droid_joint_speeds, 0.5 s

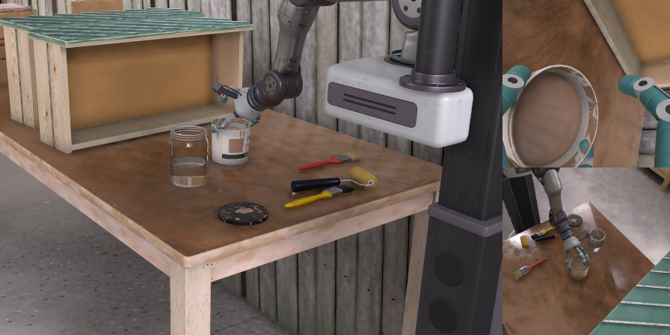R joints 2 84 83 -48 60, 640 -24 111, 87 -4 -49, 21 -87 44, 87, tips 0 -56 124, 33 19 125, -49 28 124. Torso joints 743. Camera -637 923 524, 74 -59 -32, -62 -79 3

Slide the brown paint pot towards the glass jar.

[0.00, -0.07, 0.45, -0.38, 0.00, 0.21, 0.000, -0.018, -0.001, 0.020, 0.012, -0.001, -0.019, 0.012, -0.002, 0.000]
